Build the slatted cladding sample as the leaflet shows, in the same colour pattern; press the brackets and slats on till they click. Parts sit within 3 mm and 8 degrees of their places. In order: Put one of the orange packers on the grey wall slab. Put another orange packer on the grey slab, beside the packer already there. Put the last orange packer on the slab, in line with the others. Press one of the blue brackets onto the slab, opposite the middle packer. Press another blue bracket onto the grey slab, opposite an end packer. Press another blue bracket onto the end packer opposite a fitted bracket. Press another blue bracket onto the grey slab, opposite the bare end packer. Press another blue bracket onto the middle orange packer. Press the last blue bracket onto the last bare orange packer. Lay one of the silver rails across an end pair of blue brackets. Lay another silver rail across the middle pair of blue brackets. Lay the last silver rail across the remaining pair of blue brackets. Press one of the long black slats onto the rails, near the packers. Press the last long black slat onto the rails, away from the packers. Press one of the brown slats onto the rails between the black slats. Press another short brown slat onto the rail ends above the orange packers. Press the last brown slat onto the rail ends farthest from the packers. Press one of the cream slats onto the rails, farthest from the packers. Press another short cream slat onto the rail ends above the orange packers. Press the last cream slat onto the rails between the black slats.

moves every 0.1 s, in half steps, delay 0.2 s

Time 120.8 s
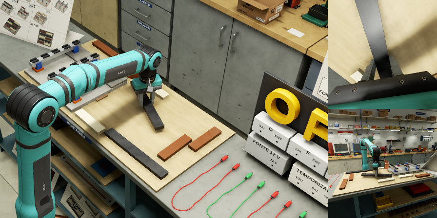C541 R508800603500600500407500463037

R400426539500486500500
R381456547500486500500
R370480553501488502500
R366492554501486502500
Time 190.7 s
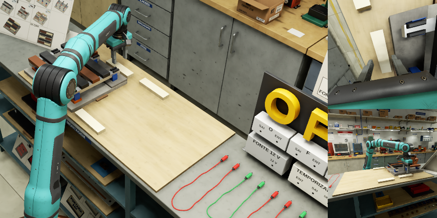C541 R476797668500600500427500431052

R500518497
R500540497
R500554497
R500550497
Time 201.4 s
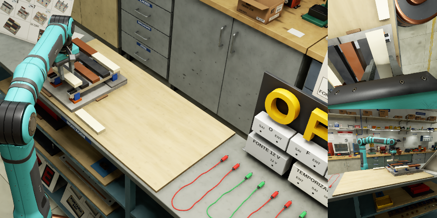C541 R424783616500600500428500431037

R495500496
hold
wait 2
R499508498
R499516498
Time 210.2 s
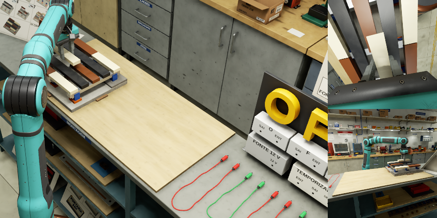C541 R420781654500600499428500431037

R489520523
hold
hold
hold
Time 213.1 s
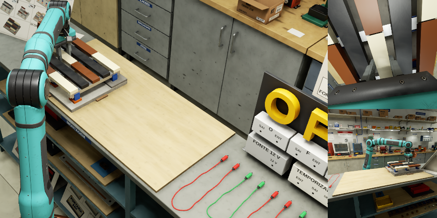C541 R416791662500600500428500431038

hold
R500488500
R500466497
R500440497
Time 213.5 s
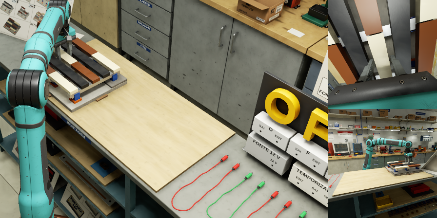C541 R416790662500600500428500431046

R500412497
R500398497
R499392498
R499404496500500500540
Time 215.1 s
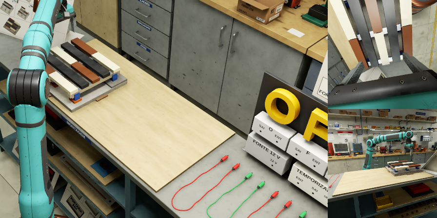C541 R416763662500600500428500431110

hold
hold
hold
hold
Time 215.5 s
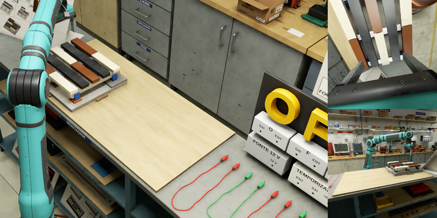C541 R416763662500600500428500431110

done
